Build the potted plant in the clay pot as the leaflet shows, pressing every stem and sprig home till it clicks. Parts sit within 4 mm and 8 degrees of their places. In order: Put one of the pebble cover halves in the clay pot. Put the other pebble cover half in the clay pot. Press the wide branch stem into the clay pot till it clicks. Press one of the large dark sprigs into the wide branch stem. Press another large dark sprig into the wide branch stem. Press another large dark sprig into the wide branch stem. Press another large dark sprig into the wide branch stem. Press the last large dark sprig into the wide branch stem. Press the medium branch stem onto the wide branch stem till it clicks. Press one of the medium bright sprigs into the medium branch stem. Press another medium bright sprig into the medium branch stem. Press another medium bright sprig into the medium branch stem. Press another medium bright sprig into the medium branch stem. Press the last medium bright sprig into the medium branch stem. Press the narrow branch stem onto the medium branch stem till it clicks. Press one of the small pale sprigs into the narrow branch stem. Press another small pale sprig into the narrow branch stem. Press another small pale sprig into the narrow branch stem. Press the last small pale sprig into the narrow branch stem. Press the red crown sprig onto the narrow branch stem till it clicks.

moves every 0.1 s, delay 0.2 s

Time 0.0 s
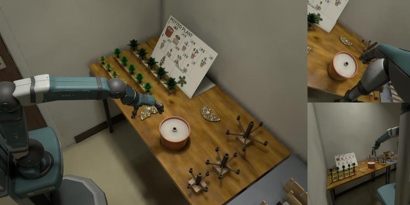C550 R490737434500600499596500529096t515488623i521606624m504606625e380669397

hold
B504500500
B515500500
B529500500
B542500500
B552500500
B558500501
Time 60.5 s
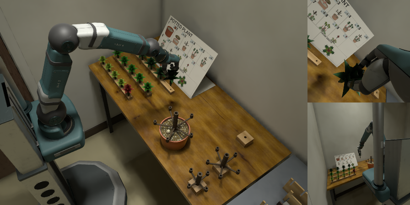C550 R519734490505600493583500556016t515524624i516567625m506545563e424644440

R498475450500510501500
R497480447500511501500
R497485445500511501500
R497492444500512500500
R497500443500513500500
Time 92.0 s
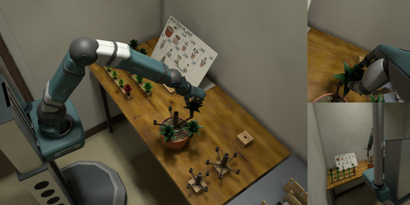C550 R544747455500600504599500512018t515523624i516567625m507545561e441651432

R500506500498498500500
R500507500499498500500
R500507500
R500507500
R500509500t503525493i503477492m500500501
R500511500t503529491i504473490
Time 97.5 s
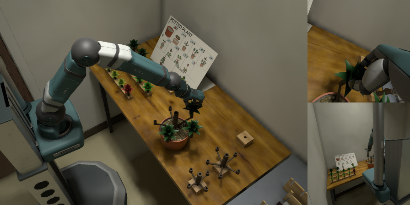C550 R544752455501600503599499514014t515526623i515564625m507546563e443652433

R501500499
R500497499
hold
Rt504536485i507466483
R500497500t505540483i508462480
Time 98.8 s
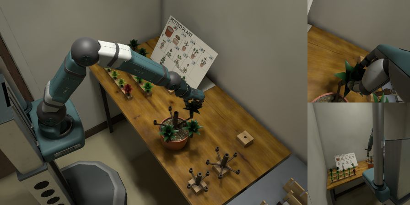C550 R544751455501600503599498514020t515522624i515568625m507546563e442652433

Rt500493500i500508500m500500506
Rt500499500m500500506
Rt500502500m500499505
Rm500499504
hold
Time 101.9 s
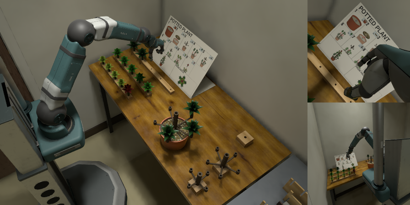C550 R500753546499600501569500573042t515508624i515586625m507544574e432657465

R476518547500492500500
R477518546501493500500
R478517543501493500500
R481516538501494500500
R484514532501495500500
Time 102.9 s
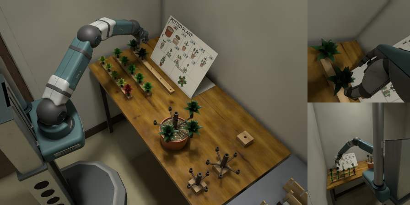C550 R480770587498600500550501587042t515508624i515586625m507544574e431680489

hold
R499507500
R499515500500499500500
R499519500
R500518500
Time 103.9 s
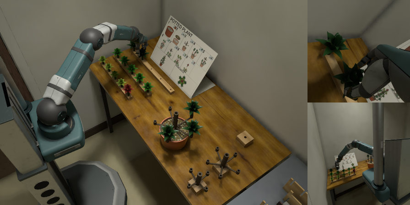C550 R479781588499600500549500587042t515508624i515586625m507544574e432686492

Rt500506500i500495500
hold
Ri500495500
Rt500504500i500495500
Rt500503500i500495500
Rt500503500i500495500
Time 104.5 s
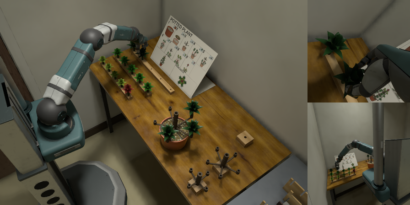C550 R479781588499600500549500587034t515513624i515581625m507544574e432686492

Rt500503500i500495500
Rt500504500i500495500
Rt500504500i500495500
Rt500504500i500495500
Rt500504500i500495500
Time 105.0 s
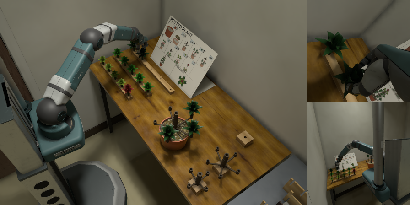C550 R479781588499600500549500587026t515517624i515573625m507544574e432686492

Ri500495500
Rt500507499i501492498
Rt502524494i504477492m500500498
Rt504539485i506464483m500500497
Rt505542482i507462480m500500497
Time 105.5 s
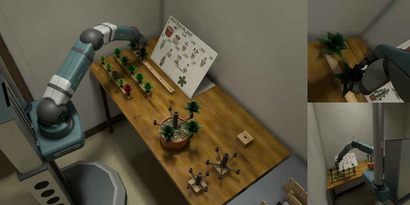C550 R479781588499600500549500587020t515521624i515568625m507544574e432686492

Rt505542482i506461480m500500497
Rm500500497
Rm500500497
Rm500500497
hold
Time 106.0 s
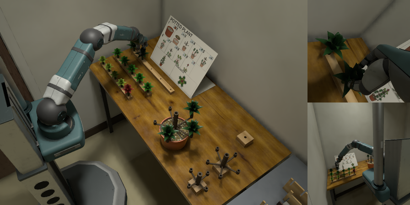C550 R479781588499600500549500587016t515524624i516567625m507544569e432686492

R500498499t505538485i507463482m500500497
R500488499t504534487i506466485m500500497
R501478498m500500497
R502472489500501500500m500501498
R503472478500502500500
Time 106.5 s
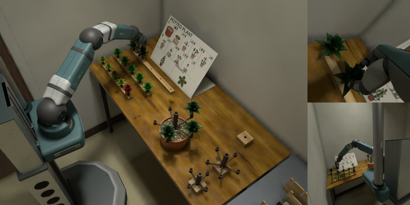C550 R479778588499600501549500587016t515524624i515567625m507544564e432685492

R505472466500504500500t504537485i507464483
R506474456500505500500t505539484i508462482
R507477451499505500500t505540482i508460480
R508479449499506501500
R508481447499506501500
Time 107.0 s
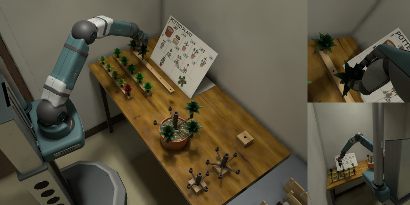C550 R481764571499600502555499584017t515524624i515567625m507545563e430669481

R508481446499506500500
R509482446499507501500
R509484446499508501500
R509486445499508501500
R509486445499508500500
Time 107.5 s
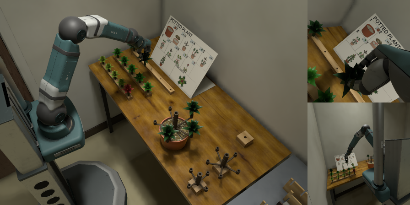C550 R485753543499600502565500576016t515524624i515567625m507545563e425652463

R510486444499509500500
R510487444499510501500
R510488444499510501500
R510488444499510500500
R510489443499511500500
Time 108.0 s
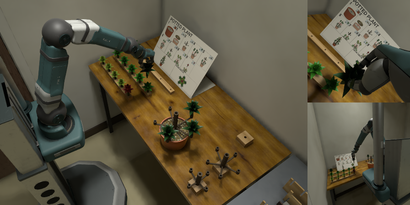C550 R489746514498600502577500564016t516524624i515567625m507545563e418643445

R510490442499512501500
R510491442499513501500
R510493441499513500500
R510494441499513500500
R511495441499514500500
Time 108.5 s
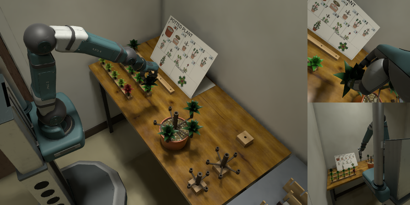C550 R493741485498600502589501546016t516524624i515567625m507545563e408638432

R511498443499514500500
R509500446499513500500
R508503452499512500500
R507505459499510500500
R506507468499507500500
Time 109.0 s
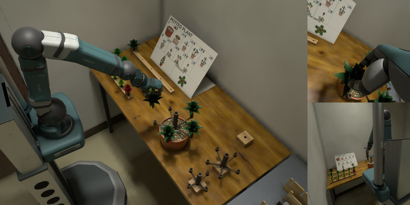C550 R498739457498600502597501523016t516524624i515567625m507545563e401637426

R504508476499505500500
R503505486499503500500
hold
hold
hold
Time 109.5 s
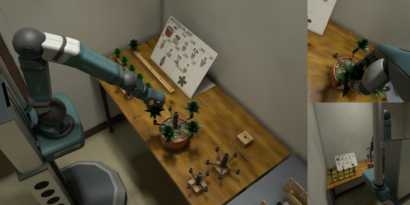C550 R500742445498600502599501513016t516524624i515567625m507545563e402637425

R500500499
hold
R500501500
R500503500501501499500
R500505500501501498500
R500506499501501498500
R500506499
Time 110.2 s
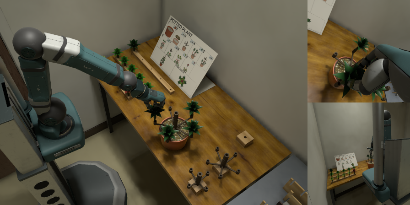C550 R500743445499600502599501512016t516524624i515567625m507545563e402637425

R500506500
R500506500t504540483
R500506500
R500505500
hold
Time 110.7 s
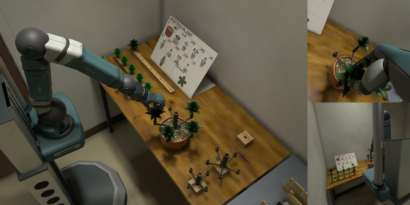C550 R500746445501600503599499511016t516524624i515567625m507545563e404638426

hold
hold
R500503500499498500500
R500507500498497499500
R500508500498497500500
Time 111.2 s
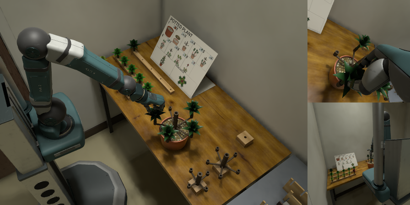C550 R500748445501600503599499512016t515524624i515567625m507545563e405638426

R500507500499499500500
R500507499
R500510499
R500512500
R500514500
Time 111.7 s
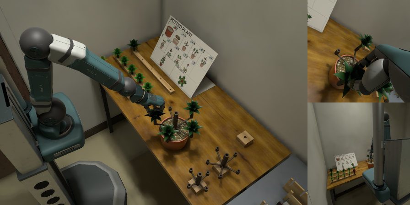C550 R500750445502600501599498515016t516524624i515566625m507545563e408638426

hold
hold
hold
R499505500
R499501500
R499499499
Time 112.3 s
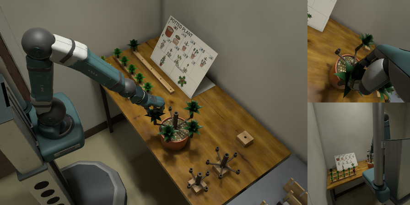C550 R500751445502600501599498515015t516525624i515564624m507545563e409638426

R499497499
hold
hold
Rt502531489i505471487
Rt501511498i502489497
Rt500499500i500501500
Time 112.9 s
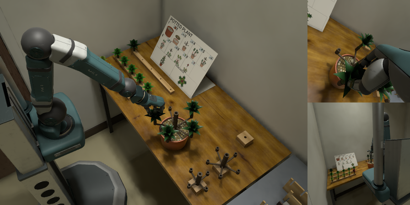C550 R500751444501600501599499515015t516524624i516565625m507545563e408638426

Rt499497500i499503500
Rt499496499i499504500
Rt499487499i499514500m500499505
Rt499489500i500516500m500498507
Rt499494501i500510500m500498508
Rt500500501i500501500m499500506
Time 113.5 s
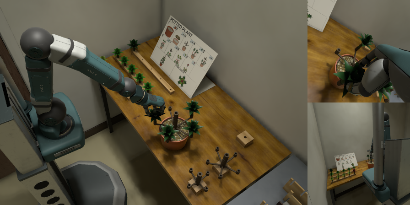C550 R500750444501600501599499515030t515515623i515576625m507544566e408638426

Rm499501504
hold
Rt500501500
Rm500500501
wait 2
R500487500t500495500i500505500
R500474501
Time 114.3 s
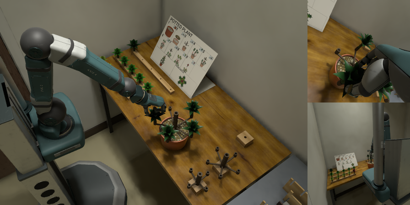C550 R500750444501600501599499515034t515513624i515580625m506544574e408638426

R499472505500499500500
R498477511500497500500
R496485522500494500500
R493491533500492500500
R491497543501489501500
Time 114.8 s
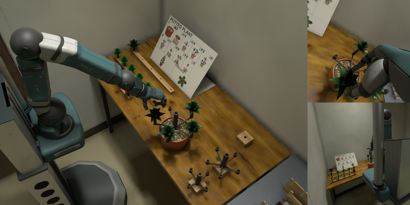C550 R499740447501600501599498517041t515509624i515585625m506544574e400637425

R490501550501488501500
R489504554501487500500
R489505555501487500500
R488506555502488501500
R488508556502489501500
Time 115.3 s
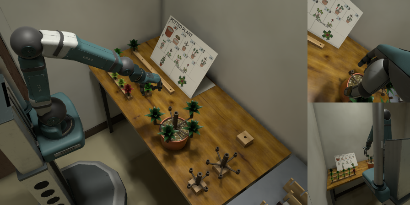C550 R495738469501600501593499536041t515508624i515585625m506544574e401637427

R487508556502489501500
R487509556502489501500
R487509555502490501500
R487510556502490501500
R488510555502491501500
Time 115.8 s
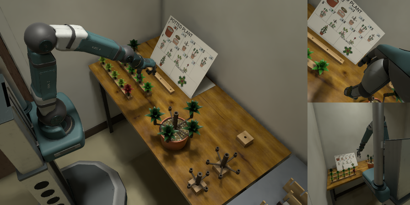C550 R489742497499600503584499555041t515508624i515585625m506544574e409639434

R488510555502491501500
R487511554502492501500
R487512554502492501500
R487512553501493501500
R487512553501493501500
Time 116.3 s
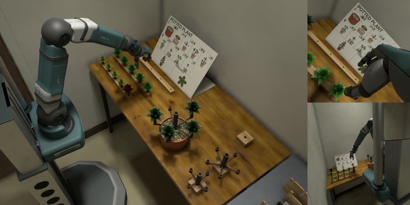C550 R483747525497600504573500568041t515508624i515585625m506544574e418644448

R488512553502494501500
R488512553502494501500
R488513553502494501500
R488513553502495501500
R488514552501495501500
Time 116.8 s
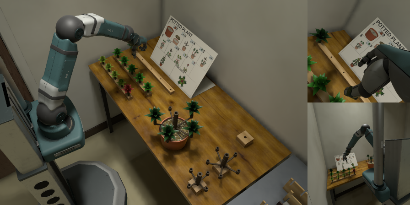C550 R477753553494600504564500577041t515508624i515585625m506544574e423653465

R489514552501495500500
R489514552502496500500
R489515551502496501500
R489515549501496501500
R490515546501497500500
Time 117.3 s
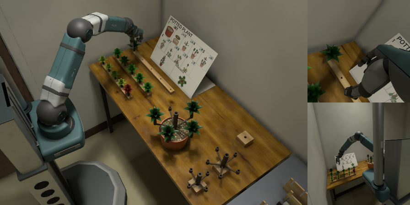C550 R471760581492600505557501582041t515508624i515585625m506544574e426668483

R491515540502497500500
R493513533501498500500
R495511526501498500500
R496510520
R498506511
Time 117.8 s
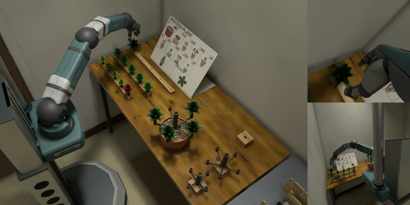C550 R466768603491599504551501586041t515508624i515585625m506544574e426690497

R499502503
hold
hold
R500508500
R500516500
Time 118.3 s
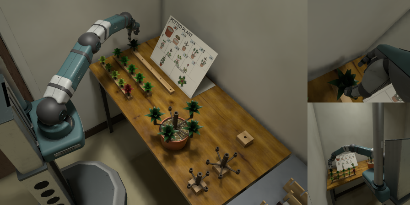C550 R465771609491599505550500586041t515508624i515585625m506544574e426697500

R500520500
R499519500
R499516500
R500512500
R501506500
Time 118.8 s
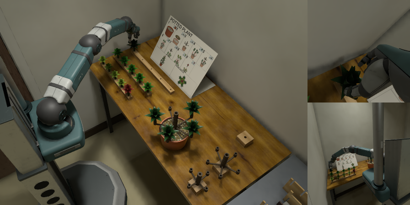C550 R465778609491599505550500586041t515508624i515585625m506544574e426701501

hold
hold
Rt500506500i500494500
hold
Ri500495500
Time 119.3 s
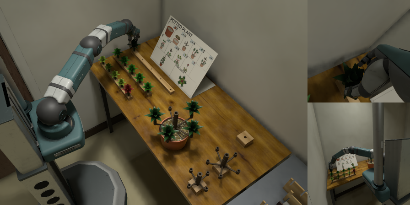C550 R465781609491599505550500586041t515508624i515585625m506544574e427703501

Rt500504500i500495500
Ri500495500
Rt500503500i500495500
Rt500504500i500495500
Rt500504500i500495500
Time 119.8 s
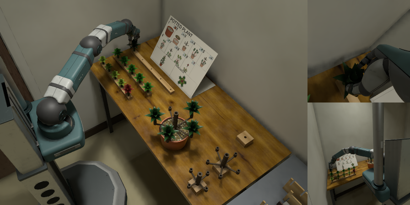C550 R465781609491599505550500586029t515516624i515576625m506544574e427703501

Rt500504500i500495500
Rt500504500i500495500
Rt500504500i500495500
Rt501500500i500499500
Rt501516497i502484496m500500499
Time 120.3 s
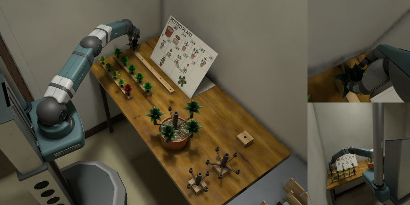C550 R465781609491599505550500586021t515520625i515570625m506544574e427703501

Rt503532489i505469488m500500497
Rt504543481i507460479
Rt505541482m500500497
Rt506541482i504459479m500500497
Rm500500497
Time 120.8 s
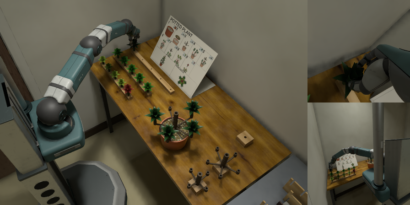C550 R465781609491599505550500586016t513525624i518567625m506544571e427703501

Rt507541482m500500497
hold
Ri507460479m500500497
R500494500
R500484500m500500497
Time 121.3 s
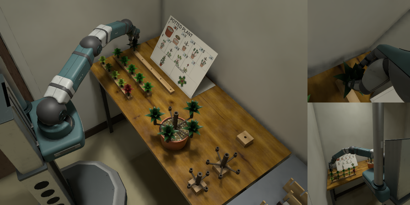C550 R465781609491599505550500586016t514525624i515567625m506544567e427703501

R501476495
R505474485500501500500
R510474474500503500500m500501499
R513476464500504500500
R516478457500505500500
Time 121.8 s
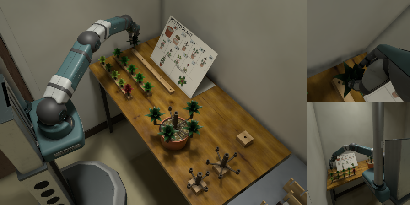C550 R467771605491599506552500586016t515525624i516567625m506544564e426695499

R517480453499506501500
R518482451499506501500
R519483450499506500500
R519484449499507500500
R520486449499507501500
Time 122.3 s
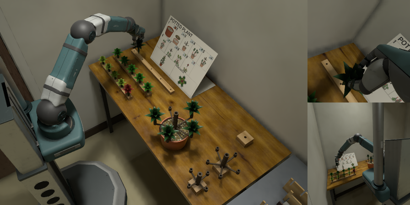C550 R475760581492599507560499580016t515525624i516567625m506545563e427671484

R520487449499508501500
R520487449499508500500
R520487449499508500500
R520488449499508500500
R521489449499509500500
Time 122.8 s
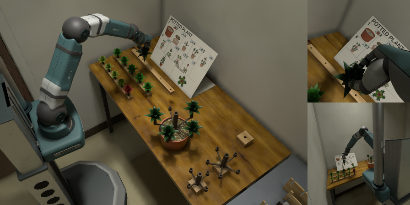C550 R485753554492599508571499571016t515525624i516567625m506545563e426656468

R521489449499509500500
R521489448499510500500
R521490447500510500500
R521491447499511500500t507541482i507460480
R521491447499511501500
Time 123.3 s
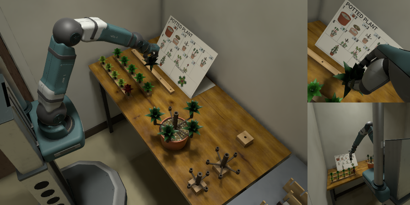C550 R495747527494599510582499557016t515525624i516567625m506545563e424647453

R521492447499511500500
R521492446499511500500
R521493446499511500500
R521494446499512500500
R521496447500512500500
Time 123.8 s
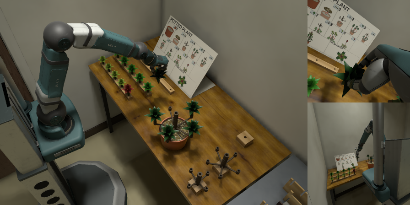C550 R505742499495599511592500539016t516524624i515567625m506545563e420643441

R520497450500511500500
R518499454499510500500
R516501460499509500500
R513503468499507500500
R509504475499505500500
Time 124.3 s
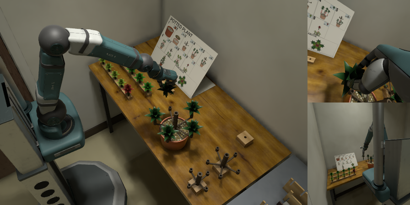C550 R515741474497599512598500520016t517524624i515567625m506545563e419641434

R506504483500503500500
hold
hold
R501500498500500500500
hold
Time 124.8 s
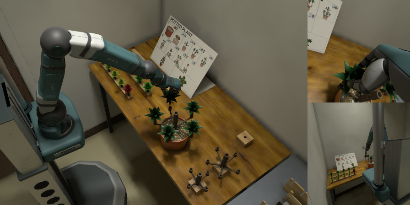C550 R518742466498599511599500513016t517524624i515567625m506545563e420641432

hold
R500502500499499499500
R500504500498497499500t504541481
R501505500498497499500
R501505500498498499500
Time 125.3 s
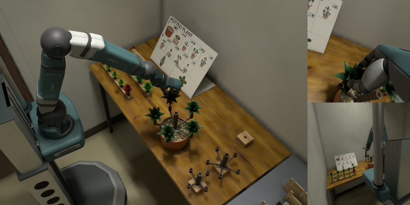C550 R518743465499599510599500514016t517525624i515567625m506545563e421641432

R500506500499499500500
R500506500
R500506500
R500506500
R500504500
